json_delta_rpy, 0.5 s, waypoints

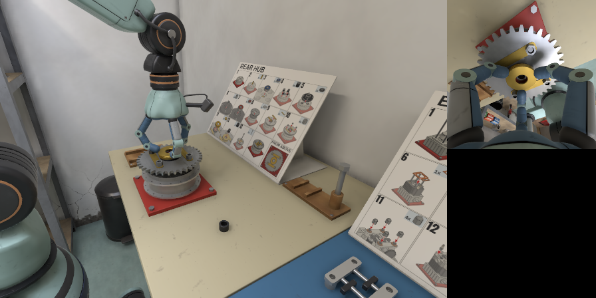R 274 10 99, -3 -1 -100, -89 -45 3, 45, tips 0 -31 135, 27 15 133, -26 15 133. Base. Camera 108 -483 345, 49 76 -42, 84 -54 1

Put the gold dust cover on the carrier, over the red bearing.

{"arm": {"position": {"x": -0.1, "y": 0.2, "z": -3.2}, "rotation": {"roll": 0.1, "pitch": -0.3, "yaw": 0.0}, "grip": 0.22, "thumb": {"thumb_x": 0.0, "thumb_y": 5.5, "thumb_z": -2.0}, "index": {"index_x": -5.0, "index_y": -5.0, "index_z": -2.0}, "middle": {"middle_x": 4.0, "middle_y": -5.0, "middle_z": -2.0}}, "base": {"forward": 0.2, "left": -0.1, "turn_left": 0.0}}
